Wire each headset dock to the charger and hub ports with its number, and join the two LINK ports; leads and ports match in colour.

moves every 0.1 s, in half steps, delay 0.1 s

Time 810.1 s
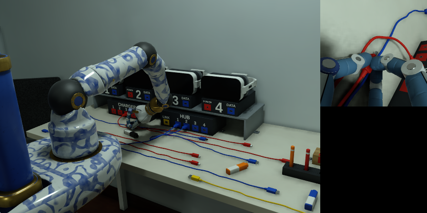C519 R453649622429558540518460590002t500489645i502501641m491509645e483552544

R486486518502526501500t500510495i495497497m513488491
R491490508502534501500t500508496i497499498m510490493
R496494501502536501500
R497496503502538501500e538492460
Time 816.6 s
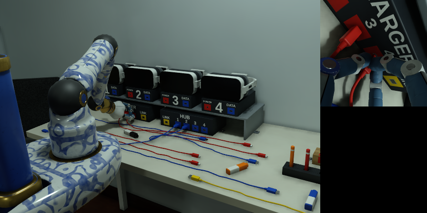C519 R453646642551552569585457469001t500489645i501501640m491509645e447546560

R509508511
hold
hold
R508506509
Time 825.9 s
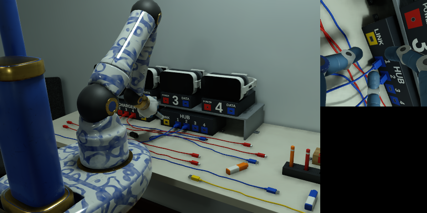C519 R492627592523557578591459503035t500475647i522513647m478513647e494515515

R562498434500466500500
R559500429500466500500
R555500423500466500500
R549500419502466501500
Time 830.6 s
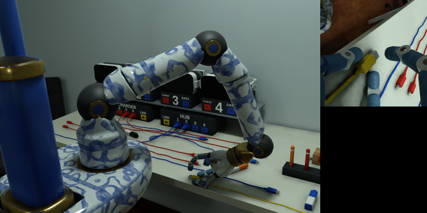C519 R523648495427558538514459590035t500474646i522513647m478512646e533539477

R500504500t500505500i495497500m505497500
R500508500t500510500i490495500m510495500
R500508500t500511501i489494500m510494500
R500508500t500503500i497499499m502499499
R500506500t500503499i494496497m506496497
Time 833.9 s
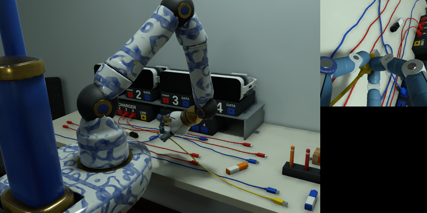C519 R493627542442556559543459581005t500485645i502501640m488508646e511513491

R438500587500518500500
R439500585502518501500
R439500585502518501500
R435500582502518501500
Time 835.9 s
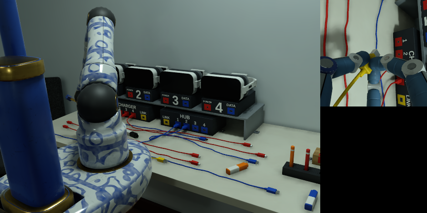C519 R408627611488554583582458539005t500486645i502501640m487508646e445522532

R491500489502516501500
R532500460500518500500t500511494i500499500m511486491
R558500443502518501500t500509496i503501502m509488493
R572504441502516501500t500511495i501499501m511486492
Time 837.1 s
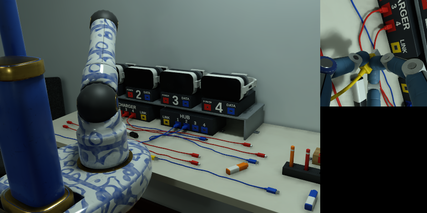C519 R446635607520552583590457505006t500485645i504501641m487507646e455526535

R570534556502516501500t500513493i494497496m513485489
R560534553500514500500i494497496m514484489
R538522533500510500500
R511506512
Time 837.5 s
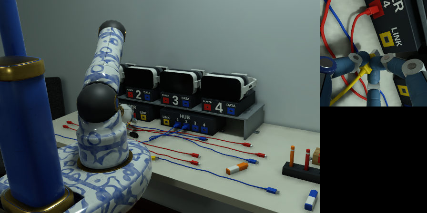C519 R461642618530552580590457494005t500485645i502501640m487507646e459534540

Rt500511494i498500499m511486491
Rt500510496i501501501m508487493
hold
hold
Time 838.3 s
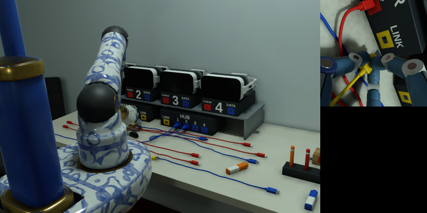C519 R465645623530552580590457493007t500485646i504502642m487508646e461539541

R500500500t500507497i501500500m507491495
Rt500506497i501501501m506492496
hold
R502498507500498500500
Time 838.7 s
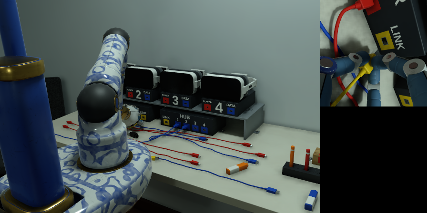C519 R465646624530552580590457494008t500485646i505503642m487508646e461539541

R503498516500496500500i501500500
R503500518500496500500
R503498518500496500500
R503498518502496501500
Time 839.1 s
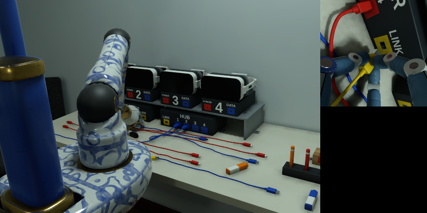C519 R465646627528552581590457496009t500485646i506503642m487508646e462540542

R505500518502496501500
R506500513
R509500505
R508498502
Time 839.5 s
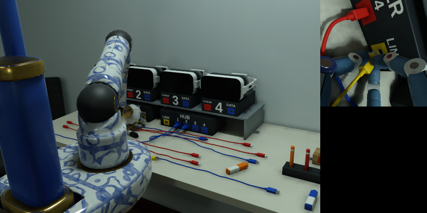C519 R466646630526551582590457497009t500485646i506503642m487508646e463541542

R508500502
R510500503
R510500503500502500500
R504498506500512500500t500507497i499500500
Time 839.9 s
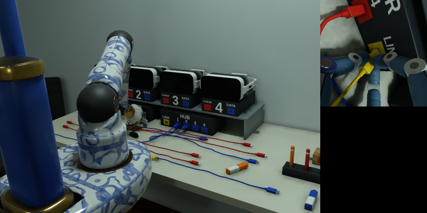C519 R468646630526551582590458497009t500485645i506503642m487508646e464541542

R499500510500522500500t500508496i497498498m508490494
R496502511500528500500t500510495i495497497m509489493
R496502511500530500500t500511495i494497496m511488492
R496502511500530500500i494497496m512486491
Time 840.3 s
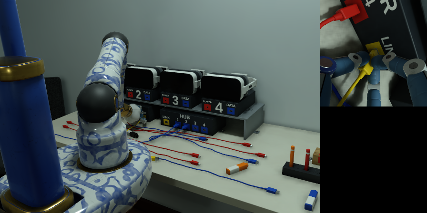C519 R468646632539552576589458483006t500485645i503502641m487508646e456544543

R497504510500528500500t500513494i493496496m514486490
R499504508500518500500
R502504507500508500500
Ri493495495m514485490
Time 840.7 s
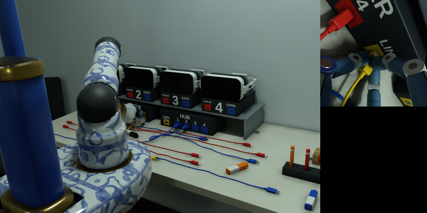C519 R467646632550552569585458469006t500486645i503502641m488508646e452547544

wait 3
R503504503t500515492i490494493m517484487
R504506501t500516491i488492491m519482485
Rt500517491i487492490m520482485
R506506506
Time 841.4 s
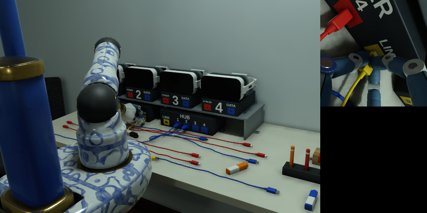C519 R467646632551551569585458469006t500486645i503502641m488508646e452547544

R510506509
R511506512
R511506512
R511506510
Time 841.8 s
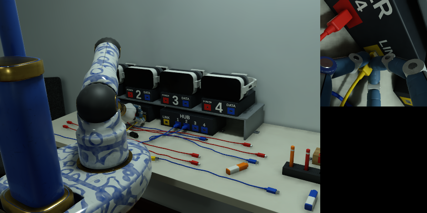C519 R467646633551551569585458469005t500486645i502501640m487507646e452547544

Ri489494492m523487484
hold
hold
R512506508507500511500
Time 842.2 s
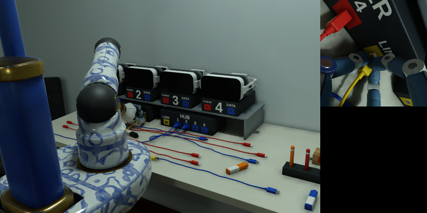C519 R467646633551552569585458469005t500486645i503501640m488508645e452547544

R513508506513500519500
R512508508503500503500
R509508511488500486500
R507508511483502475500
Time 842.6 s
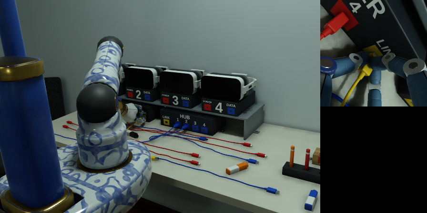C519 R467646633548551571587462468005t500486645i503501639m489508645e453547544

R507508511484502478500
R510508509497500495500
R511508506508500513500e506498500
R510508501508500513500
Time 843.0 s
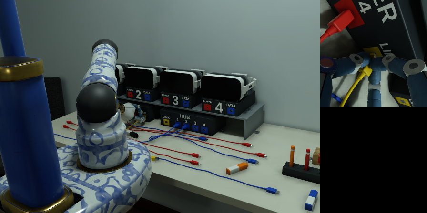C519 R467646633552551568584454470005t500487645i502502639m488509645e450547544

R506506500t500512494i491495495m517488489
R504506499t500504498i497498498m506496497
Rt500499500i500500499m499500500
Rt500499500i501501500m498500500
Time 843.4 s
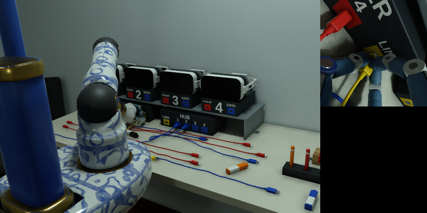C519 R467646633550551570585458469007t500486645i503502640m488510646e450547544

Rt500498500i501501500m498500500
Rt500498500i502502501m498500500
Ri501501500m498500500
Ri501501500
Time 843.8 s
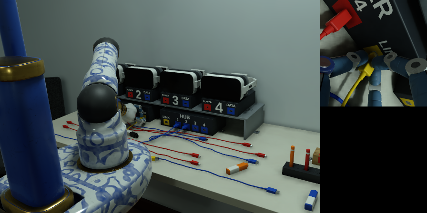C519 R467646633550551569585458469012t500483645i506504640m486510646e451547544

hold
R501502496
R498502493t500499499i501501500m499501500
R492500487497500501500t500499499
R487496481495500503500t500499499m499501500
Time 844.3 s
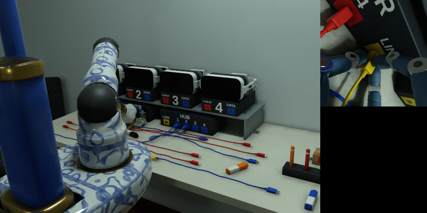C519 R467647631550552569585458469015t500481645i507505640m485511646e450546544

R484496478495498503500
R483496480495498503500
R483496480495498503500t500499501i505503503m498500500
R485498480495498503500t500498502i508504505m497500501
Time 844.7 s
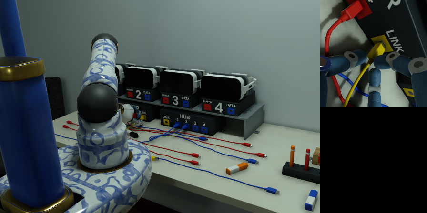C519 R463646627548556568587459472016t500481644i508505640m484511646e450542543

R491498489t500498502i510505505
R497498497497500501500i508504504m498500501
Rt500499500
Rt500499500m499500500
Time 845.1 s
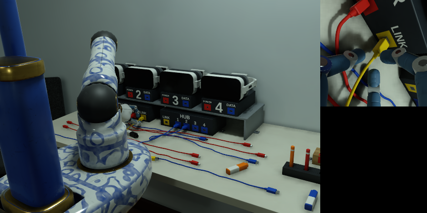C519 R462646625547557567587459473026t500479646i517510646m482511647e450541542

Rt500502500i499499501m502498500
R505500504t500504501i497498501m504497500
R506498506
R505498504t500504500i495497500m505498500
Rt500506500i495497500m505498500
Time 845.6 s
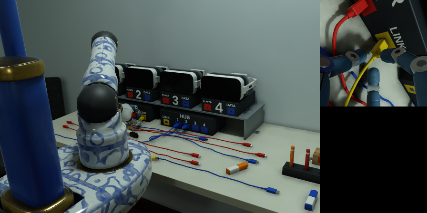C519 R463645626547557567587459473020t500482647i516509647m485508647e450541542

Ri495497500m505498500
Rt500505500i495497500m505497500
Rt500505500i495497500m505497500
Rt500505500i495497500m505497500
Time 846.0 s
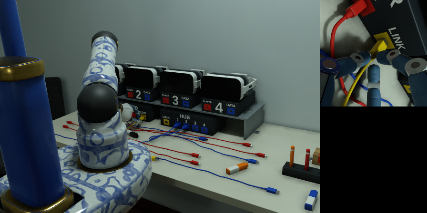C519 R463645626547557567587459473008t500488647i510506647m490506647e450541542

Rt500505500i494497500m505497500
Rt500505500m504497500
R503500505t500506500i493496499m506496499
R508498509t500507499m507496499
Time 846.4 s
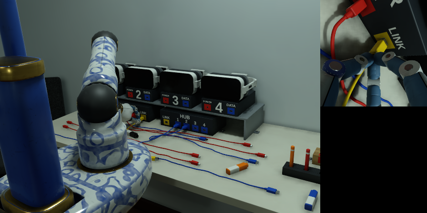C519 R463645626547557567587459473000t500492648i507504649m493504648e450541542

R510496509i495497497m504498498
R510496509t500509496i489493494m511495495
R506498508t500511494i485491491m514493492
R508496509t500510495i487492492m512493493
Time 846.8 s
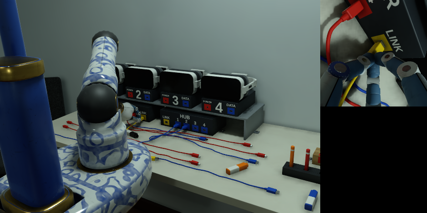C519 R464645627547558567587459474000t500494648i506504649m494503649e451541542

R511496512
R513498513
R514498515503502499500t500510495
R516498516
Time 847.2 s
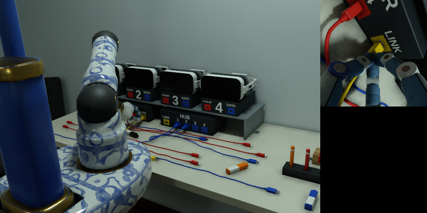C519 R464644628547558566588459474000t500494649i505504649m493502649e451541542

R516502516m513494493
R517500514
R518500516
hold
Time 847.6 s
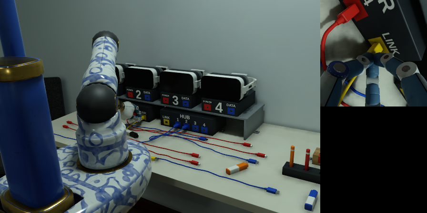C519 R465644629547558566587459473000t500493649i505503649m493502649e451541542

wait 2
R518500516
R517500514
R513500511
R506500502
R502500492i488493493m513495493
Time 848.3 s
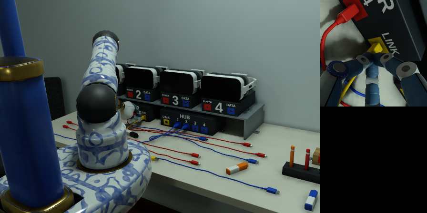C519 R465644629547558566587459474000t500493649i505503649m493501649e451541542

R499498489t500506496i493496495m508498495
R497494491t500505497i495497497m505499497
R497490491t500497498i503502498m497504498
R493486489t500501498i499499498m501501498
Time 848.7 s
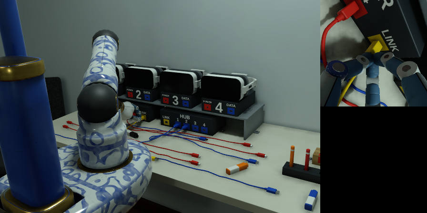C519 R464643627548557567587459473000t500493648i506504649m493503648e451539542

R481476473t500496499i503502498m497503499
R473466455500502500500t500492499i508504499m493505499
R473460441500512500500t500486500i512507500m488507500
R477462429498524499500t500486500i513508500m487508500
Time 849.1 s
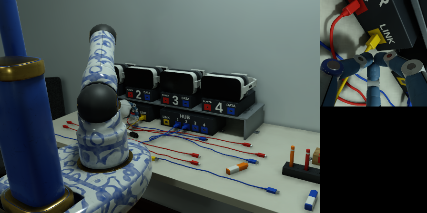C519 R460637620549557566587459471009t500487646i510506646m489506646e448531538

R489468425499530497500t500490500
R503474421499534497500m495503500
R509482421500536500500
R511490420500538500500i501500500
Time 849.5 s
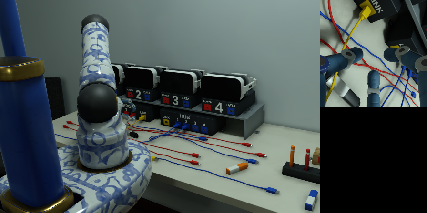C519 R459631603562557554578459453034t500475646i521513647m478513647e444524533

R514494418499538497500
R514496418499536497500
R513498420498536499500
R514498418498538499500
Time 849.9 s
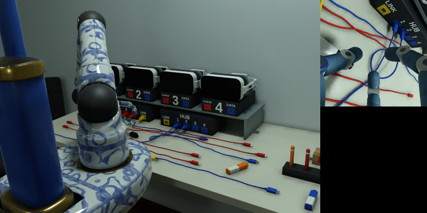C519 R462629585574557536563459434035t500475646i522513647m478513647e442522532

R514500418498538499500
R512502418500536500500
R512506418500536500500
R512508418498538499500
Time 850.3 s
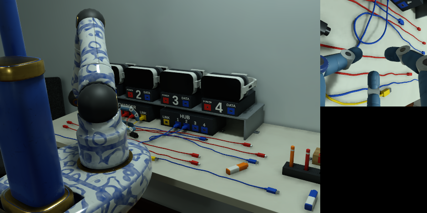C519 R465630566581557516544459420035t500475646i522513647m478513647e442521531

R509514421498538499500
R505522422498536499500
R505532426498536499500
R507542433498536499500
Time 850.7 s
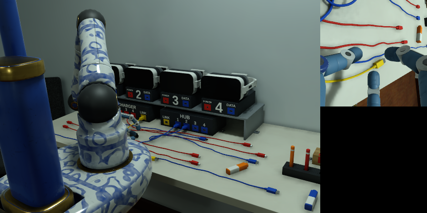C519 R467633548582557494522459411035t500475646i522513647m478513647e443524533

R514548452500530500500
R520546471500520500500
R515528486500510500500
hold
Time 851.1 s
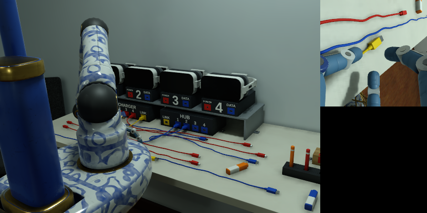C519 R470643539580556478504459409035t500475646i522513647m478513647e444531537

hold
R500500500
R503500499
R520500490499502502500
